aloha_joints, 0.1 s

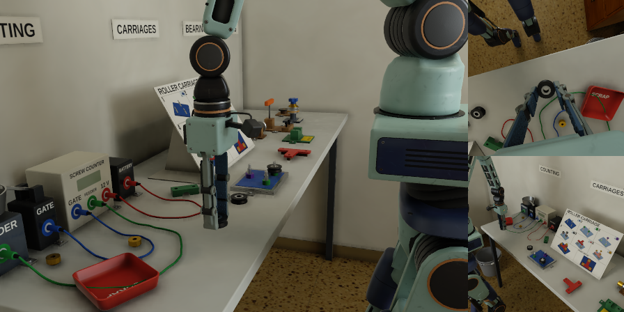R joints -26 33 -1 129 2 18 22, 362 151 888, 0 0 -100, 0 100 0, 40. Torso joints 431. Base. Camera 68 826 1206, 34 -90 -28, -94 -35 -3
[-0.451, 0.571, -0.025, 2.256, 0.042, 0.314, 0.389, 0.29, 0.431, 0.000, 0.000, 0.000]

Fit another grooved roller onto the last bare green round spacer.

[-0.397, 0.501, -0.023, 2.287, 0.032, 0.353, 0.346, 0.21, 0.431, 0.000, 0.000, 0.000]
